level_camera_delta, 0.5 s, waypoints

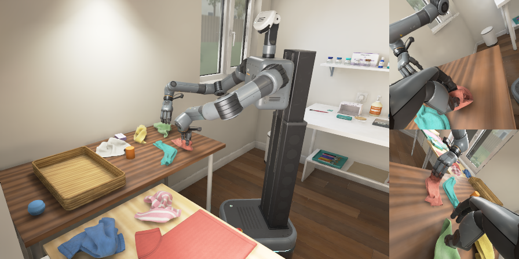R -166 537 1558, 0 100 -1, -16 -1 -99, 40, tips 17 18 124, 26 76 124, 6 75 125, -15 75 121. L -30 586 1305, 0 99 15, -6 15 -99, 4, tips 17 -38 122, 25 -59 124, 6 -59 124, -13 -55 121. Base. Camera 1378, 1 36 93, 100 -2 0

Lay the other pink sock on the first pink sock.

R500500500t500500500i500500500m500500500r500500500 L500495513478484500496t502486495i499509497m500505498r500500500 B500500500
